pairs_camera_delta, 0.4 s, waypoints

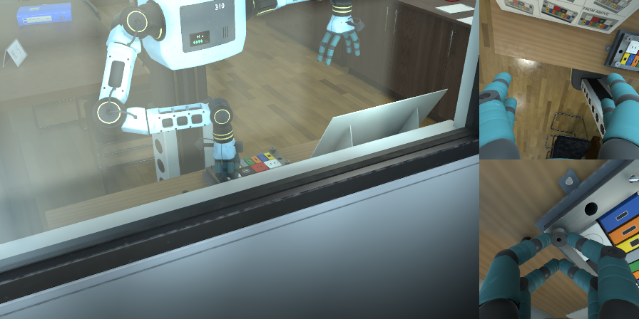R -31 55 1691, 11 86 49, 23 -51 83, 14, tips 18 -15 131, 19 16 131, -19 6 128, -19 -6 127. L 321 -338 1798, 3 86 51, -81 31 -50, 112, tips 19 66 131, 19 -66 131, -19 -66 131, -19 66 131. Base. Camera 966, -3 -86 -51

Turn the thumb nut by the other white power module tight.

R: position x=-11 y=+6 z=-11 rotation rx=+1.2 ry=+46.9 rz=+28.0 grip=-14 thumb thumb_x=+0 thumb_y=+15 thumb_z=-6 index index_x=+0 index_y=-23 index_z=-10 middle middle_x=+0 middle_y=-12 middle_z=-6 ring ring_x=+0 ring_y=+12 ring_z=-7 | L: position x=+0 y=+0 z=+0 rotation rx=+0.1 ry=+0.1 rz=-0.2 | base forward=+1 left=+0 turn_left=+0.0
